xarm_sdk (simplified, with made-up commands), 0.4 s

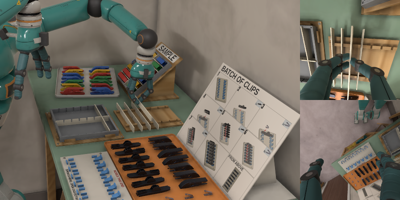R 382 -255 1112, 0 0 -100, 0 100 0, 126, tips 0 -75 146, 12 74 147, -12 74 147. L 537 280 867, -9 -4 -100, 84 53 -9, 0, tips 0 8 144, 12 -6 146, -12 -6 146. Base. Camera 881 -1247 1545, -18 90 -40, 98 21 5
right.set_servo_cartesian([381.7, -255.1, 1112.5, 180.0, -0.3, 179.9])
right.set_gripper_position(850)
right.move_thumb(0.0, -74.9, 145.6)
right.move_index(11.5, 73.7, 146.7)
right.move_middle(-11.5, 73.6, 146.7)
left.set_servo_cartesian([537.2, 279.6, 867.3, -174.6, -0.7, 122.0])
left.set_gripper_position(0)
left.move_thumb(0.0, 7.6, 143.6)
left.move_index(11.5, -6.0, 145.7)
left.move_middle(-11.5, -6.0, 145.6)
base.move(0.0, 0.0, 0.0)

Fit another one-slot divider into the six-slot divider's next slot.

right.set_servo_cartesian([381.8, -255.2, 1112.5, 180.0, -0.2, 179.9])
right.move_index(11.5, 73.6, 146.8)
left.set_servo_cartesian([447.5, 224.1, 869.9, -174.3, -1.9, 121.9])
left.move_thumb(0.0, -18.0, 128.0)
left.move_index(11.5, 15.1, 133.6)
left.move_middle(-11.5, 14.1, 134.7)
base.move(0.0, -0.3, 0.0)
